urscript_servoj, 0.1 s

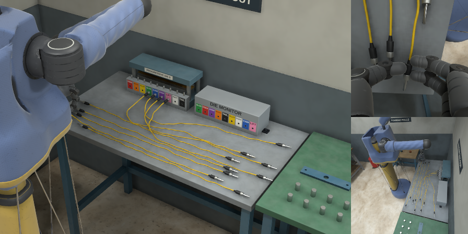R joints 91 1 -121 106 -60 -7 23, 554 145 25, 0 0 -100, -98 18 0, 6, tips 0 -17 158, 15 10 160, -15 12 160. Torso joints 842. Base. Camera -1208 -1220 1414, 76 35 -55, 41 -91 0
servoj([1.5899, 0.0190, -2.1042, 1.8570, -1.0539, -0.1301, 0.4061])
rq_move(246)
set_thumb([0.000, -0.017, 0.158])
set_index([0.015, 0.010, 0.160])
set_middle([-0.015, 0.012, 0.160])
set_torso([0.842])
set_base([0.000, 0.000, 0.0000])

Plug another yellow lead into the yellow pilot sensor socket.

servoj([1.6320, 0.0377, -2.0812, 1.8686, -1.0992, -0.0889, 0.4963])
rq_move(255)
set_thumb([0.000, -0.014, 0.157])
set_index([0.015, 0.008, 0.159])
set_middle([-0.015, 0.009, 0.159])
set_base([0.000, 0.000, 0.0004])
